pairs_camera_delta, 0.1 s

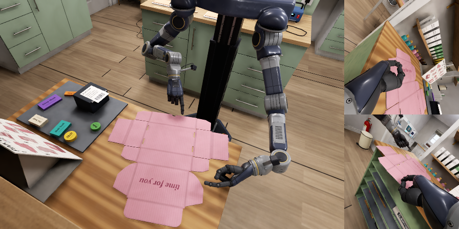R 29 -45 1046, -1 81 59, 11 59 -80, 0, tips 33 78 95, 29 110 122, 6 40 64, -10 38 59, -22 37 55. L 149 191 745, -90 -34 27, 41 -87 27, 0, tips 32 -78 94, 29 -110 121, 5 -40 64, -10 -38 58, -22 -38 54. Base. Camera 1609, 4 -68 -73

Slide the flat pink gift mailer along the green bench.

R: position x=-9 y=+5 z=-5 rotation rx=-0.4 ry=-0.2 rz=+0.1 thumb thumb_x=+0 thumb_y=+0 thumb_z=+0 index index_x=+0 index_y=-1 index_z=+0 middle middle_x=+0 middle_y=+0 middle_z=+0 ring ring_x=+0 ring_y=-1 ring_z=+0 little little_x=+1 little_y=+0 little_z=+1 | L: position x=+2 y=-1 z=+4 rotation rx=-3.2 ry=+1.8 rz=-0.5 thumb thumb_x=+1 thumb_y=+0 thumb_z=+0 index index_x=+0 index_y=+0 index_z=+0 middle middle_x=+0 middle_y=+0 middle_z=+1 ring ring_x=+0 ring_y=+0 ring_z=+0 little little_x=+0 little_y=+0 little_z=+0 | base forward=+0 left=+0 turn_left=+0.0
